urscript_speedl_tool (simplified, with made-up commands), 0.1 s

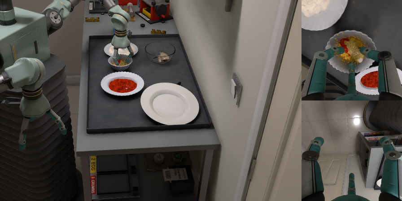R -346 878 1019, 0 100 0, 45 0 89, 142, tips 0 -82 147, 71 41 147, -71 41 147. L -122 1053 1805, -1 100 2, 100 1 2, 45, tips 0 31 147, 26 -15 147, -27 -15 147. Base. Camera 1108, 2 59 81, 100 -3 0

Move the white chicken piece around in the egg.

right: speedl(in_tool([0.000, 0.000, 0.000, 0.00, 0.00, 0.00]), a=5)
right: rq_move(0)
right: set_thumb([0.000, 0.000, 0.000])
right: set_index([0.000, 0.000, 0.000])
right: set_middle([0.000, 0.000, 0.000])
left: speedl(in_tool([0.019, 0.009, 0.000, 0.15, 0.43, 0.87]), a=5)
left: rq_move(170)
left: set_thumb([0.000, 0.000, 0.000])
left: set_index([0.000, 0.000, 0.000])
left: set_middle([0.000, 0.000, 0.000])
set_base([0.000, 0.000, 0.00])
